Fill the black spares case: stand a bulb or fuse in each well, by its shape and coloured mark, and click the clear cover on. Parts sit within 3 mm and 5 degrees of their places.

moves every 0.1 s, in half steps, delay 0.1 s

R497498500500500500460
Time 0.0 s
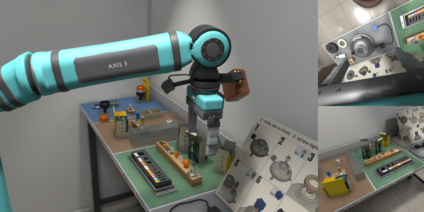C521 R526588415500600500475500597110

R498502512501500498460
R500508528501498496460
R505520558502494491460
R509534589503488487472
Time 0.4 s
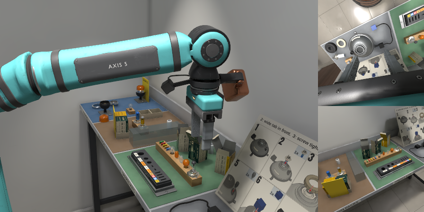C521 R526589420502600500474500597032

R513546612505484484500
R513554628506482479500
R513560632509480476500
R514564634511478473500
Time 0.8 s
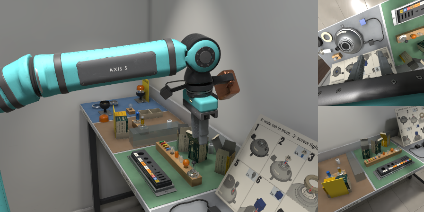C521 R529598439512599504465501594032

R513568632514476473500
R512572630514474473500
R513578625515476474500
R513584620514476476500
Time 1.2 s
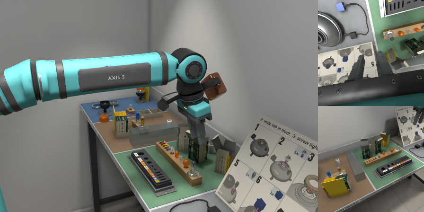C521 R531608456523597511454501589032

R513594612516478477500
R512602604515478478500
R509614586513482480500
R506624563510486485500
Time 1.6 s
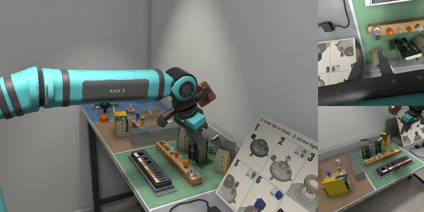C521 R533623473532592521444500583032

R503618538509490489500
R501598518
R498566506
R497536500
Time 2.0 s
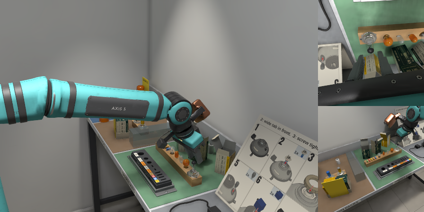C521 R533641478535590526441500581032

hold
hold
hold
hold
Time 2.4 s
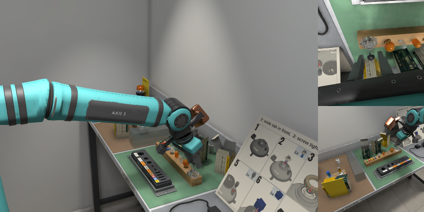C521 R533642478535590526441500581032

hold
hold
R498496499
R497496498
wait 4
R497502500
R497506500
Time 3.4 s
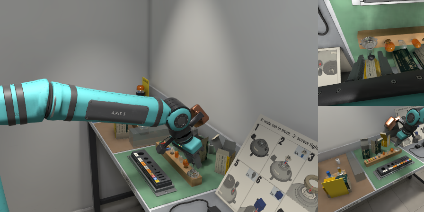C521 R533642478536590526441500581032

R497514500
R497520500
R498522499
R498522499
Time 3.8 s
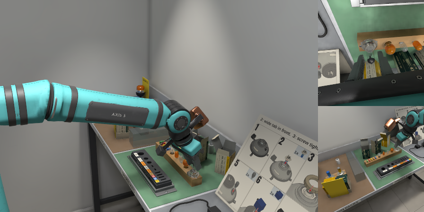C521 R533645478535590526441500581032

R498520499
R498516499
R498512499
hold
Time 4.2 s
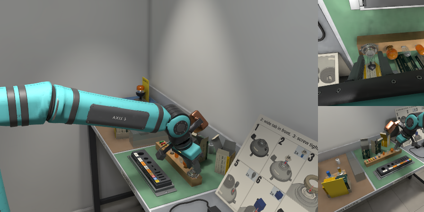C521 R533648478535590526441500581032

R498502499
hold
R498498499500500500495
hold
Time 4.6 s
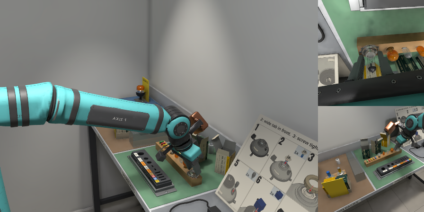C521 R533648478535590526441500581027

R500498500500500500495
hold
R498498499500500500495
hold
